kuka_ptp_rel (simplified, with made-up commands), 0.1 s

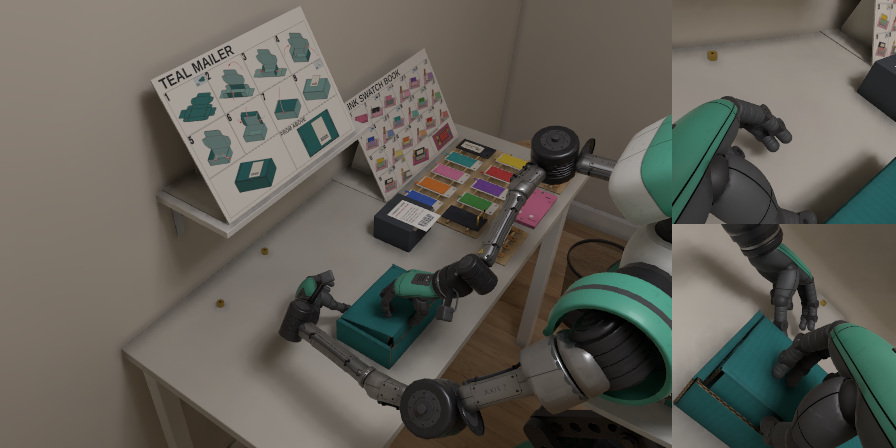R joints 95 2 -107 100 37 -76 100, 447 157 96, 18 4 -98, 96 22 18, 35, tips 14 21 124, 24 71 125, 6 72 125, -10 41 61, -22 40 55. L joints 48 32 -32 57 99 -61 -11, 614 171 53, -22 -73 -65, -96 29 0, 65, tips 16 -5 124, 23 -85 126, 7 -85 125, -10 -40 66, -21 -39 60. Torso joints 257. Base. Camera -47 921 1112, 50 -57 -64, -76 -65 -1

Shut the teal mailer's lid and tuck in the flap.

R: PTP_REL {A1 0.13, A2 -0.30, A3 0.30, A4 -1.81, A5 3.84, A6 1.16, A7 -2.13}
R: GRIP(26.5)
R: SET_little({little_x -0.3, little_y 0.6, little_z -1.3})
L: PTP_REL {A1 -0.01, A2 0.06, A3 0.00, A4 0.15, A5 -0.02, A6 0.01, A7 0.11}
L: GRIP(62.7)
L: SET_thumb({thumb_x -0.5, thumb_y -1.4, thumb_z 0.2})
